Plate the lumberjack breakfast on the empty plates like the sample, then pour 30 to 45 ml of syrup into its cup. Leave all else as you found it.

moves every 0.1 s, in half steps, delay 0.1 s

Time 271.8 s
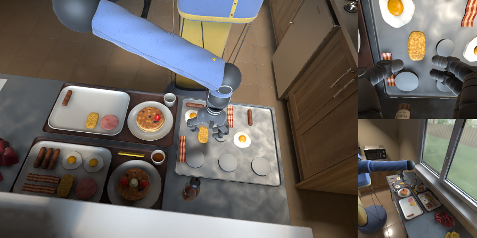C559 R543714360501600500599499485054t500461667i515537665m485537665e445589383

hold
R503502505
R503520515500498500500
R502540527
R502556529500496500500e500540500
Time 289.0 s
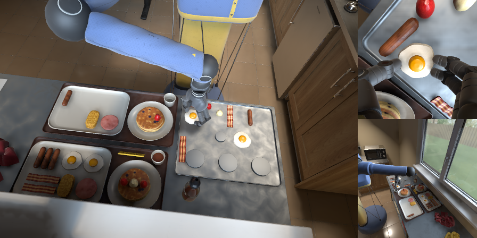C559 R532731389501600499562499422056t500458667i515537665m485537665e434602389

R502510502t500506500i500500503m500500503
R502506502t500505502i500497502m500497502
Rt500508500i500493499m500493499
Rt500509497i500492496m500492496
Rt500508496i500493496m500493496
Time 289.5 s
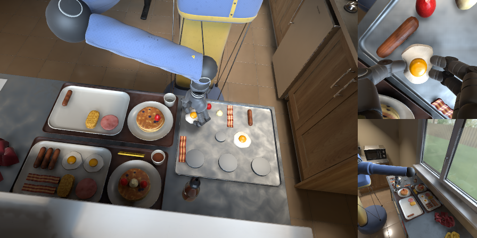C559 R532733389501600499562498422043t500467663i515532663m485533663e433604389

Ri500495496m500494496
Rt500513493i500486495m500486495
Rt500510495i500489497m500489497
Rt500505497i500493499m500493499
Rt500499500i500499500m500498500
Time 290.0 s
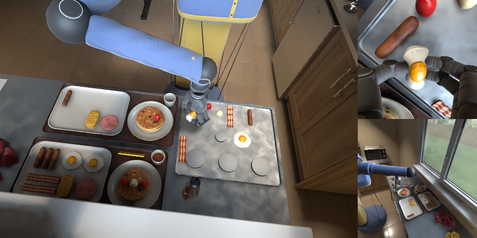C559 R532733389501600499562498422024t500477657i515522659m485523659e433605389

R502494502m500499500
R502482502m500499500
R502468500t500502500i500499500
R504448501e496466501
R503438503e494454501
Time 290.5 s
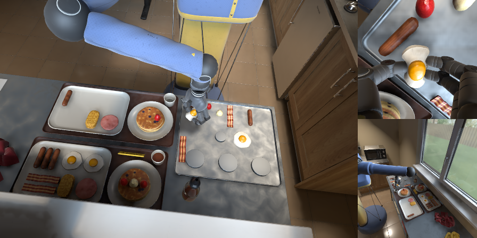C559 R532729389501600498562498422031t500472659i515525660m485525660e433603389

R502454502t500503499m500498499e493468503
hold
hold
R502498500t500503499
Rm500498499
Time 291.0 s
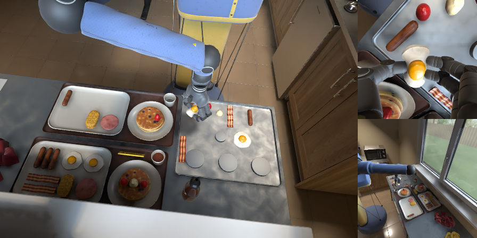C559 R532722389501600499562498422031t500471659i515525660m485525661e432596389

R500482502
R493450505i500498500
R474426506t500503499
R444422510
R419434514i500498499e412452562
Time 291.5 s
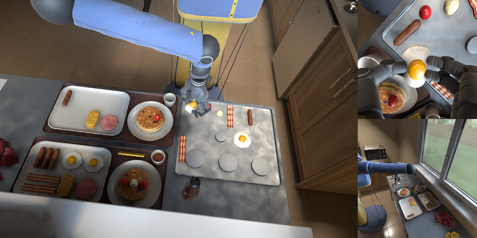C559 R528712390501600498562498422032t500471660i515526661m485525661e429591391

R401452518e400466578
R393470519e398480587
R389486520e398494596
R389490518e401500602
R389498520e405508608
